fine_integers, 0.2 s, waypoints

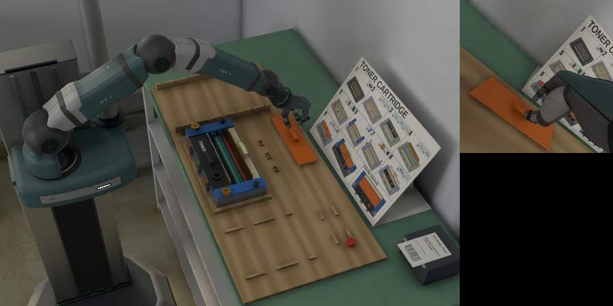R 18 723 84, -3 0 -100, 1 100 0, 13, tips 15 27 124, 15 67 125, 7 44 74. Base. Camera 1295 45 1386, -66 24 -71, 34 94 0
1849,72343,8413,-160,-31081,-37,1331,1530,2695,12387,1527,6689,12537,655,4362,7387,0,0,0

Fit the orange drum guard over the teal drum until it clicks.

1817,72351,8383,-179,-31085,-90,1317,1544,2669,12391,1517,6711,12536,651,4355,7390,6,0,-4
